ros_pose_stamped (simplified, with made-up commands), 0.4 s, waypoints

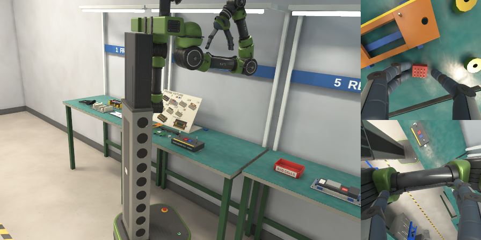R 266 -212 1504, 0 0 -100, 100 0 0, 126, tips 0 -75 146, 12 74 147, -12 74 147. L 101 554 817, 0 -1 -100, -100 7 0, 40, tips 0 29 145, 12 -28 146, -12 -28 146. Base. Camera -536 -1426 1572, 42 85 -32, 90 -42 6
right_pose: {position: {x: 0.2656, y: -0.2120, z: 1.5045}, orientation: {x: -0.707, y: -0.707, z: 0.001, w: 0.000}}
right_gripper: {position: 0.1261}
right_thumb: {thumb_x: 0.0000, thumb_y: -0.0749, thumb_z: 0.1456}
right_index: {index_x: 0.0115, index_y: 0.0736, index_z: 0.1467}
right_middle: {middle_x: -0.0115, middle_y: 0.0736, middle_z: 0.1467}
left_pose: {position: {x: 0.1009, y: 0.5537, z: 0.8174}, orientation: {x: 0.682, y: -0.731, z: 0.002, w: 0.002}}
left_gripper: {position: 0.0402}
left_thumb: {thumb_x: 0.0000, thumb_y: 0.0292, thumb_z: 0.1449}
left_index: {index_x: 0.0115, index_y: -0.0281, index_z: 0.1463}
left_middle: {middle_x: -0.0115, middle_y: -0.0283, middle_z: 0.1464}
base: {forward: 0.0000, left: 0.0000, turn_left: 0.000}

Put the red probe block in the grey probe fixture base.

right_pose: {position: {x: 0.2657, y: -0.2121, z: 1.5044}, orientation: {x: -0.707, y: -0.707, z: 0.001, w: 0.000}}
left_pose: {position: {x: 0.1014, y: 0.5539, z: 0.8166}, orientation: {x: 0.682, y: -0.731, z: 0.002, w: 0.002}}
left_gripper: {position: 0.0293}
left_thumb: {thumb_x: 0.0000, thumb_y: 0.0267, thumb_z: 0.1449}
left_index: {index_x: 0.0115, index_y: -0.0256, index_z: 0.1463}
left_middle: {middle_x: -0.0115, middle_y: -0.0257, middle_z: 0.1464}
base: {forward: 0.0001, left: 0.0000, turn_left: 0.000}
